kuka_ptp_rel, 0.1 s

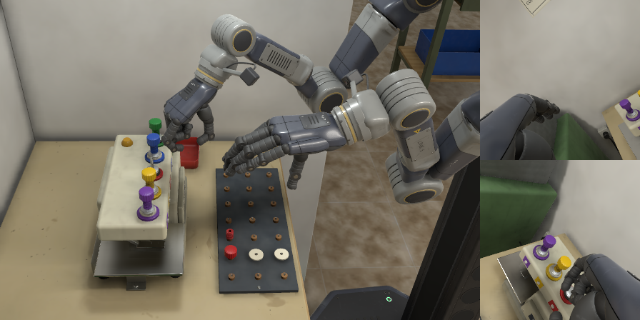R joints -6 39 -12 86 15 -87 -1, 566 -34 1020, -3 7 -100, 91 41 0, 17, tips 18 24 107, 17 69 108, 6 44 74, -10 40 66, -21 39 59. L joints -55 29 60 136 -9 -85 -22, 467 192 1138, 47 0 -88, -88 -1 -47, 96, tips 15 12 123, 21 -106 124, 4 -106 125, -13 -107 122, -28 -104 102. Torso joints 667. Base. Camera 610 819 1661, -13 -78 -62, -99 14 4

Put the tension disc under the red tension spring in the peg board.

R: PTP_REL {A1 0.49, A2 2.68, A3 0.54, A4 -5.18, A5 1.13, A6 2.13, A7 -1.93}
L: PTP_REL {A1 -0.02, A2 -0.02, A3 0.01, A4 0.06, A5 0.01, A6 -0.03, A7 0.01}
